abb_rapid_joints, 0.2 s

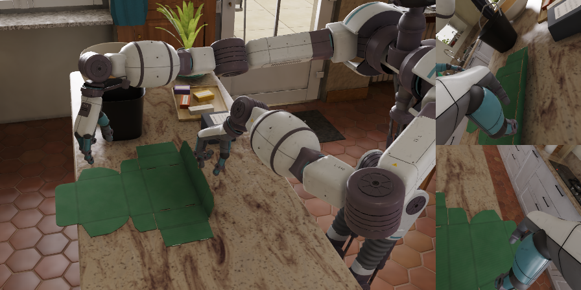R joints 86 13 -53 31 69 -80 -35, 928 -163 160, -18 -17 -97, 65 72 -25, 53, tips 21 8 154, 22 108 155, 9 54 93. L joints 83 35 -87 115 51 -62 27, 608 -48 113, 18 13 -97, -57 82 0, 21, tips 21 -29 154, 22 -87 155, 8 -54 93. Torso joints 569. Base. Camera 947 1042 938, -27 -79 -55, -95 30 3
T_ROB_R: MoveAbsJ [86.3,12.7,-53.4,30.7,69.0,-79.8,-35.3], vmax, fine, tool0;
T_ROB_R: g_MoveTo 53.0;
T_ROB_R: Set_thumb [21.1,7.5,153.5];
T_ROB_R: Set_index [21.6,107.6,154.7];
T_ROB_R: Set_middle [8.6,54.2,92.9];
T_ROB_L: MoveAbsJ [83.4,35.2,-86.6,115.2,50.7,-62.3,26.8], vmax, fine, tool0;
T_ROB_L: g_MoveTo 21.0;
T_ROB_L: Set_thumb [21.3,-29.1,153.5];
T_ROB_L: Set_index [22.3,-86.9,154.6];
T_ROB_L: Set_middle [8.5,-54.1,93.0];
Set_torso [568.7];
Set_base [0.0,0.0,0.0];

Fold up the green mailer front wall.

T_ROB_R: MoveAbsJ [87.3,11.2,-53.9,27.3,67.9,-78.6,-35.3], vmax, fine, tool0;
T_ROB_R: g_MoveTo 52.9;
T_ROB_R: Set_thumb [21.1,7.3,153.5];
T_ROB_R: Set_index [21.6,107.8,154.7];
T_ROB_R: Set_middle [8.7,54.3,92.7];
T_ROB_L: MoveAbsJ [81.0,33.8,-85.4,116.2,42.8,-66.6,38.3], vmax, fine, tool0;
T_ROB_L: g_MoveTo 8.5;
T_ROB_L: Set_thumb [21.8,-34.6,151.9];
T_ROB_L: Set_index [23.3,-77.9,152.6];
T_ROB_L: Set_middle [8.5,-54.2,91.1];
Set_base [-0.2,0.0,0.0];
